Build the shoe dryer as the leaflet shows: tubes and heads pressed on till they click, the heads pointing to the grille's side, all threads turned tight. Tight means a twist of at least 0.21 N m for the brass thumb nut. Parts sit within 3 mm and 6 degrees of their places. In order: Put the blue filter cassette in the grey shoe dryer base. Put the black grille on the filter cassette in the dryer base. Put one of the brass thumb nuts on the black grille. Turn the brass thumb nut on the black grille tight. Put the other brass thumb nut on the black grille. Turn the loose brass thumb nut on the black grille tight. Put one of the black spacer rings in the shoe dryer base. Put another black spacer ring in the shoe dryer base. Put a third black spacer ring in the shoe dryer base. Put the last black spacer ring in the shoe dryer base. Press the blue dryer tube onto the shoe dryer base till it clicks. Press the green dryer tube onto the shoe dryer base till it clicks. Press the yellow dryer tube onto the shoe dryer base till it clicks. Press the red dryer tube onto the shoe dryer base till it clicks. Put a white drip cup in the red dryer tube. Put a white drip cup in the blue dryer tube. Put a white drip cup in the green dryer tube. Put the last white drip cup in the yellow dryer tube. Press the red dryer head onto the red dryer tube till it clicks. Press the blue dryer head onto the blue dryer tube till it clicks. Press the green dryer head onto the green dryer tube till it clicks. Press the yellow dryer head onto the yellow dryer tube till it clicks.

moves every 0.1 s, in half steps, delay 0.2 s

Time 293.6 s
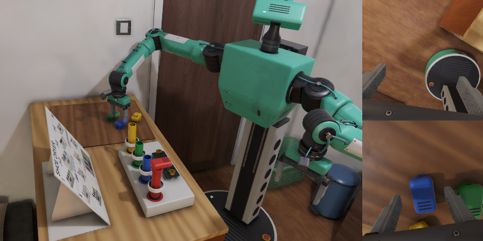C530 R440697580500600500416500555066e479610659 L599644409500600499430501572110e685621415

R503524502
R502510501
hold
hold
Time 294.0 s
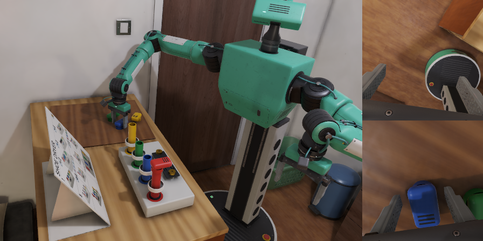C530 R441705580500600500417500556066e477613657 L599644409500600499430501572110e685621415

R503498499500500500460
R503498499500500500460
R502498501500500500460
R502498501500500500490
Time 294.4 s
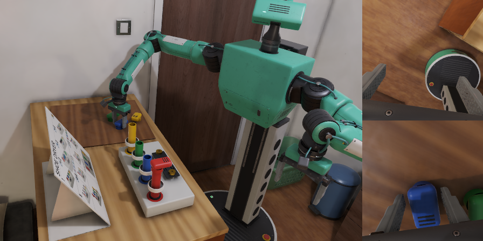C530 R441705580500600500417500556044e477613657 L599644409500600499430501572110e685621415

R502498501500500500490
R502498501500500500490
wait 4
R505472489499502502500
R511446474499504502500
R521434454500506500500
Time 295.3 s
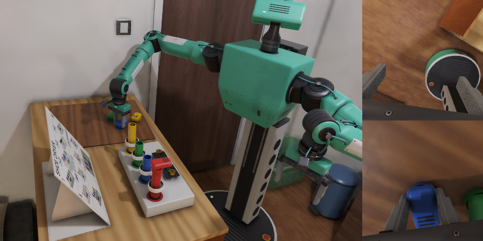C530 R441704580500600500417500556040e477613657 L599644409500600499430501572110e685621415

R529434435502510501500
R532434426502510501500e469508459
R532432423500510500500
R532432423500512500500
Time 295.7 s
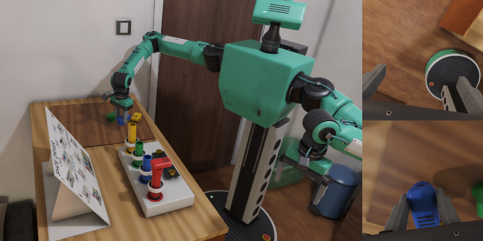C530 R446690568499600500420499561040e475613655 L599644409500600499430501572110e685621415

R534434427500512500500
R532434426500512500500
R532434426500510500500
R531434425500510500500
